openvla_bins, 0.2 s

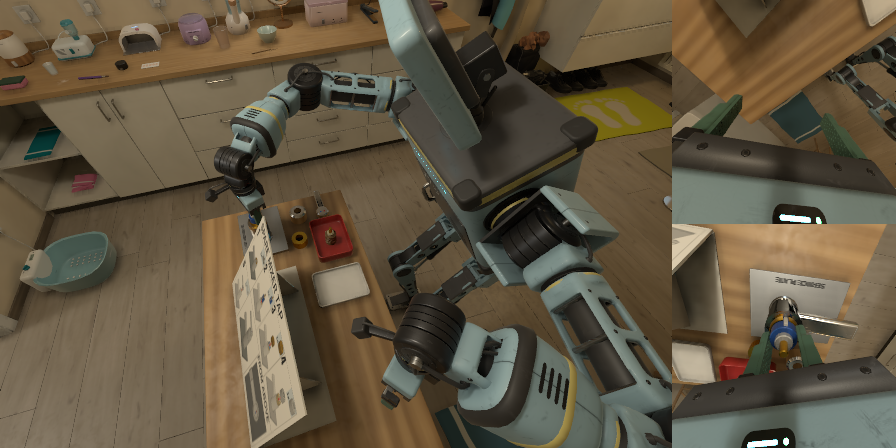R -238 -23 905, 3 59 80, -62 -62 48, 34. L 120 256 537, 3 60 80, 57 -67 48, 110. Base. Camera 825, -3 -60 -80

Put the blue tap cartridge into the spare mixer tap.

128 128 128 128 128 128 52 128 128 128 128 128 128 255 128 128 128
